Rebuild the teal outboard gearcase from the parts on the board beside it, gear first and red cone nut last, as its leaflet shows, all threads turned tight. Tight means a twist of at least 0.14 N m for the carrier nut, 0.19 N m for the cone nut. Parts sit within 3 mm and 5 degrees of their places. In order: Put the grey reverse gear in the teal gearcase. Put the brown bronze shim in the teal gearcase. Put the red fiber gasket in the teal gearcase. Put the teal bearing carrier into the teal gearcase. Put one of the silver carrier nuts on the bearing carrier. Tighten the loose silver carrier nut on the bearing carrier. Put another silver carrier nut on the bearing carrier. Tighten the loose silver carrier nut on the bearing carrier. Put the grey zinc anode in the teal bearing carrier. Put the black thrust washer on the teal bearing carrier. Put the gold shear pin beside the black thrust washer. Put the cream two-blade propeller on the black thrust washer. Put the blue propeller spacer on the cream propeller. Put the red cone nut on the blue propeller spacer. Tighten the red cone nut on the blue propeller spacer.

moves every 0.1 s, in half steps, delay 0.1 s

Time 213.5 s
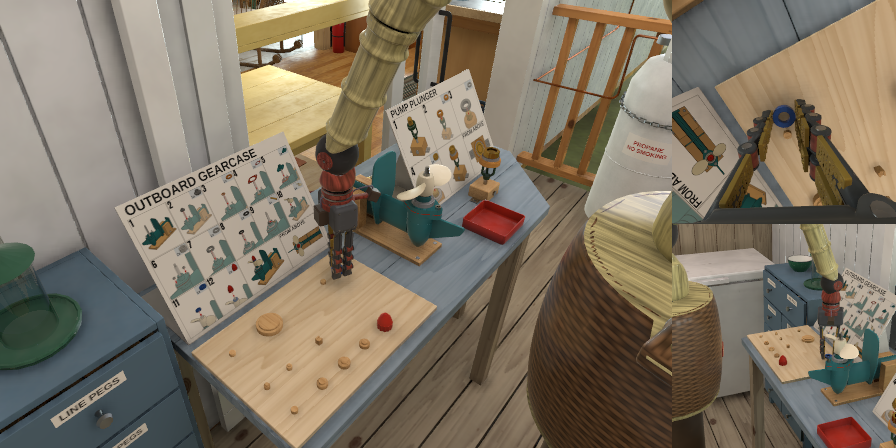C537 R503673453500600501541501409028e547511419

R530398514
R539400520
R542400524
R542398524
R543398521
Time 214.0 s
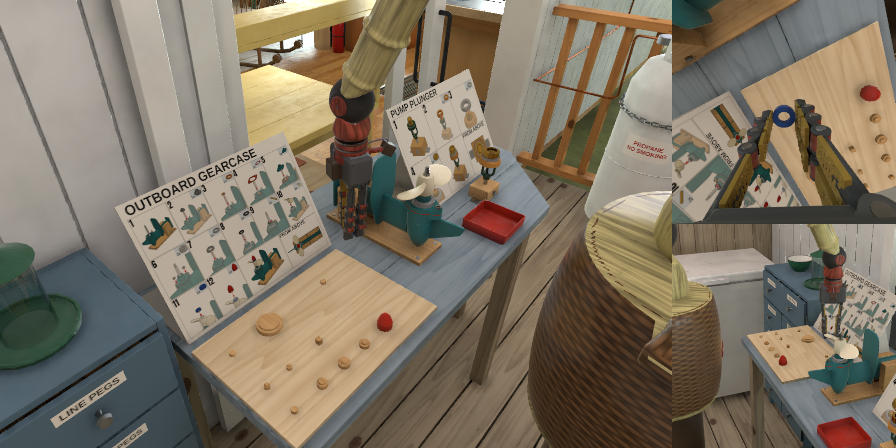C537 R512648458500600501541501409028e559490417

R550404524
R560416532
R572434542
R584454547
R593470552
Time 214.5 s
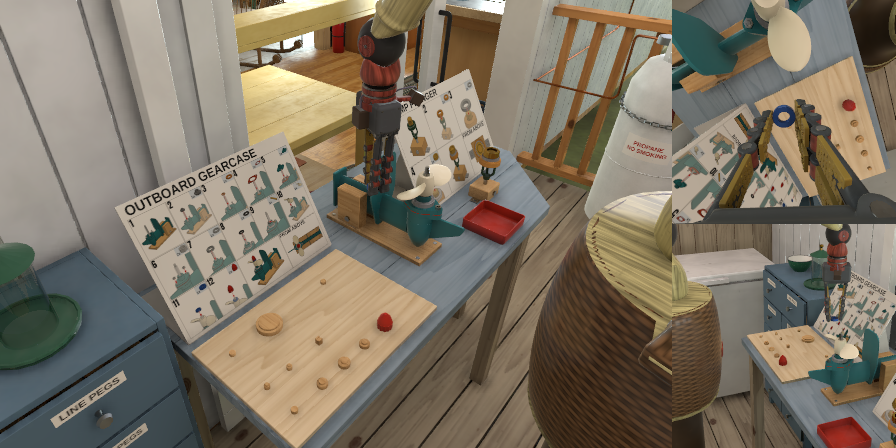C537 R526627466500600500541500409028e574476416

R595478551500500500500
R591480550
R585482543
R567488535
R544502523
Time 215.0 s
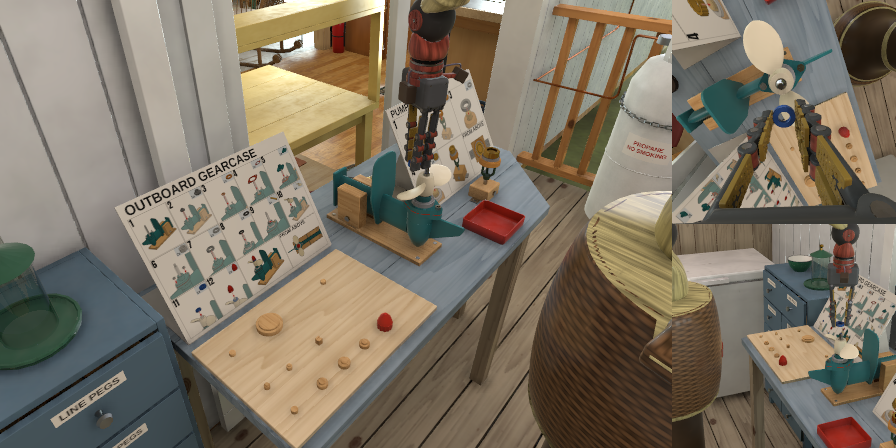C537 R549622478499600500541500409028e586473421

R523508511
R509506504
hold
hold
hold
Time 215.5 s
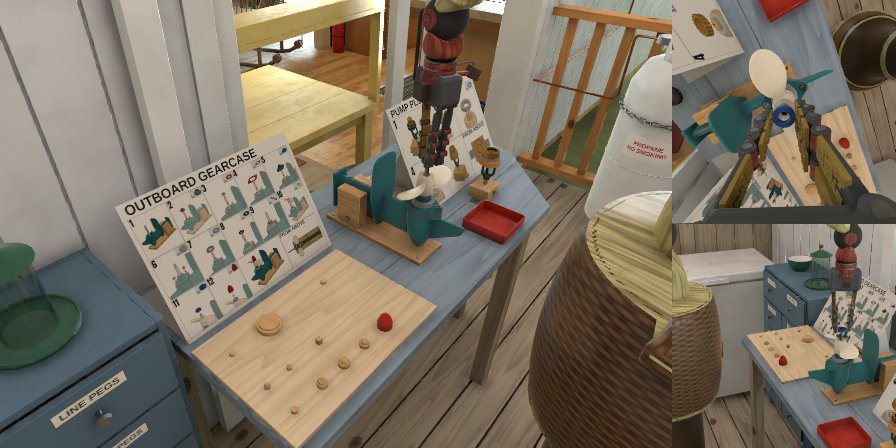C537 R553624481500600500541500409028e587474422

R502506498
R502518498500498500500
R502526498
R502524500
R504522499
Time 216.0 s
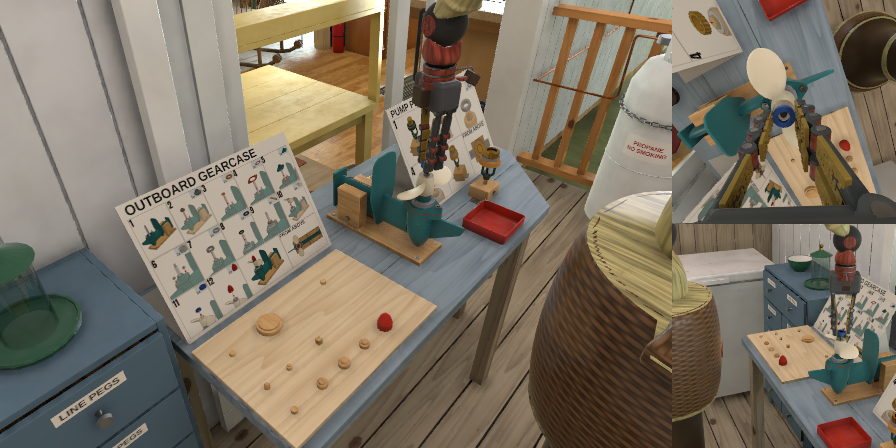C537 R552628480500600500542500409028e585477424

R503518497
R503510497
hold
hold
R502498500500500500516
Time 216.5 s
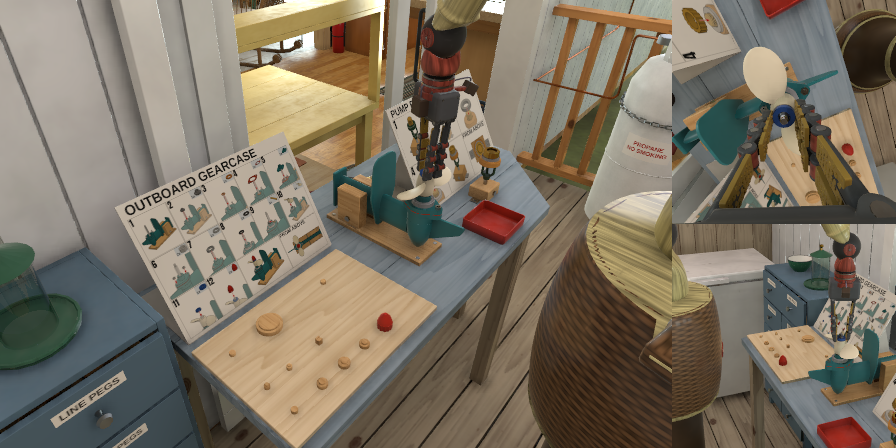C537 R553632480500600500542500409028e585478426

R502498500
hold
hold
hold
hold
R503492497
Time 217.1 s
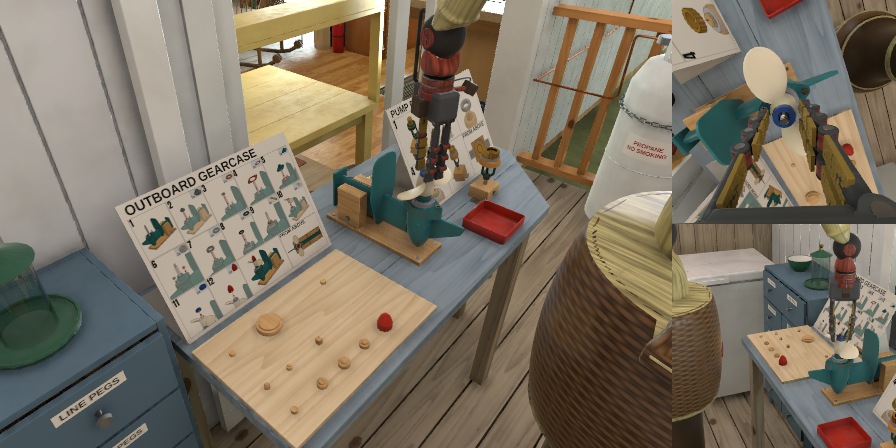C537 R553632480500600500542500409044e585478426

R501470496
R497448488500498500500
R484452456500492500500
R470476418500484500500
R461500394500480500500
